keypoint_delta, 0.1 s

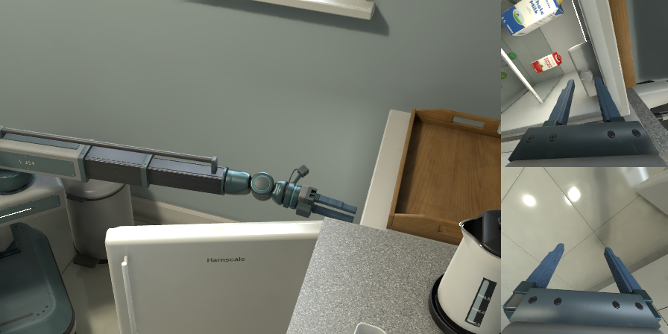R -472 1332 649, 0 100 0, 89 0 46, 80. L 291 1115 1158, 95 9 -31, -1 -96 -29, 39. Camera 1888, 2 64 77, 100 -3 0

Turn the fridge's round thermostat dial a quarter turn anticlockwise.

R500500500500500500500500500 L502500498498499497500498500
